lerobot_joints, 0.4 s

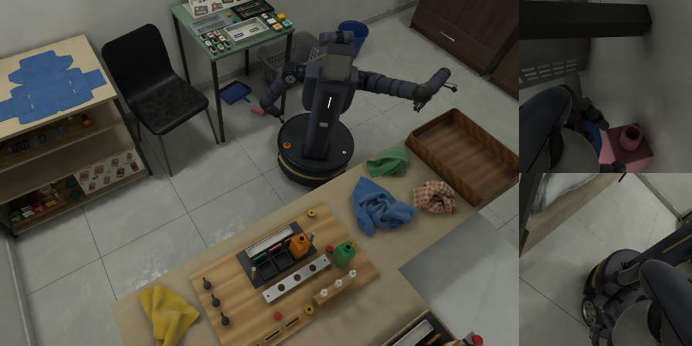R joints 59 141 -75 109 120 -113 -166, 31 -558 622, 1 0 -100, -71 70 0, 20, tips 14 29 124, 23 65 125, 6 64 125, -10 40 66, -21 39 60. L joints 4 29 -52 53 118 42 -107, 410 397 57, 23 70 -67, -95 31 0, 24, tips 15 -19 124, 15 -74 125, 6 -44 74, -10 -40 66, -22 -39 60. Torso joints 249. Base. Camera -1512 202 2056, 55 7 -83, 14 -99 1
{"right_j1.pos": 58.8, "right_j2.pos": 140.9, "right_j3.pos": -75.3, "right_j4.pos": 109.0, "right_j5.pos": 119.9, "right_j6.pos": -112.7, "right_j7.pos": -165.7, "right_grip.pos": 21, "right_thumb_x.pos": 14.5, "right_thumb_y.pos": 29.3, "right_thumb_z.pos": 124.1, "right_index_x.pos": 23.4, "right_index_y.pos": 64.6, "right_index_z.pos": 125.4, "right_middle_x.pos": 5.8, "right_middle_y.pos": 63.8, "right_middle_z.pos": 124.9, "right_ring_x.pos": -9.8, "right_ring_y.pos": 40.5, "right_ring_z.pos": 66.0, "right_little_x.pos": -21.4, "right_little_y.pos": 38.8, "right_little_z.pos": 59.8, "left_j1.pos": 4.2, "left_j2.pos": 28.6, "left_j3.pos": -52.0, "left_j4.pos": 53.0, "left_j5.pos": 118.0, "left_j6.pos": 42.0, "left_j7.pos": -107.2, "left_grip.pos": 25, "left_thumb_x.pos": 15.2, "left_thumb_y.pos": -19.4, "left_thumb_z.pos": 124.4, "left_index_x.pos": 14.9, "left_index_y.pos": -74.0, "left_index_z.pos": 125.3, "left_middle_x.pos": 6.4, "left_middle_y.pos": -43.5, "left_middle_z.pos": 74.2, "left_ring_x.pos": -9.8, "left_ring_y.pos": -40.0, "left_ring_z.pos": 66.2, "left_little_x.pos": -21.6, "left_little_y.pos": -39.3, "left_little_z.pos": 59.8, "t1.pos": 249.5, "forward.pos": 0.0, "left.pos": 0.0, "turn_left.pos": 0.0}

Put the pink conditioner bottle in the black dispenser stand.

{"right_j1.pos": 58.8, "right_j2.pos": 140.9, "right_j3.pos": -75.4, "right_j4.pos": 109.0, "right_j5.pos": 119.9, "right_j6.pos": -112.7, "right_j7.pos": -165.7, "right_grip.pos": 21, "right_thumb_x.pos": 14.5, "right_thumb_y.pos": 29.3, "right_thumb_z.pos": 124.1, "right_index_x.pos": 23.4, "right_index_y.pos": 64.6, "right_index_z.pos": 125.4, "right_middle_x.pos": 5.8, "right_middle_y.pos": 63.8, "right_middle_z.pos": 124.9, "right_ring_x.pos": -9.8, "right_ring_y.pos": 40.5, "right_ring_z.pos": 66.0, "right_little_x.pos": -21.5, "right_little_y.pos": 38.8, "right_little_z.pos": 59.8, "left_j1.pos": 5.6, "left_j2.pos": 26.7, "left_j3.pos": -53.2, "left_j4.pos": 48.5, "left_j5.pos": 114.2, "left_j6.pos": 42.6, "left_j7.pos": -104.7, "left_grip.pos": 25, "left_thumb_x.pos": 15.2, "left_thumb_y.pos": -19.4, "left_thumb_z.pos": 124.4, "left_index_x.pos": 14.9, "left_index_y.pos": -74.0, "left_index_z.pos": 125.3, "left_middle_x.pos": 6.4, "left_middle_y.pos": -43.5, "left_middle_z.pos": 74.2, "left_ring_x.pos": -9.8, "left_ring_y.pos": -40.0, "left_ring_z.pos": 66.2, "left_little_x.pos": -21.6, "left_little_y.pos": -39.3, "left_little_z.pos": 59.8, "t1.pos": 249.4, "forward.pos": 0.1, "left.pos": 0.0, "turn_left.pos": 0.0}
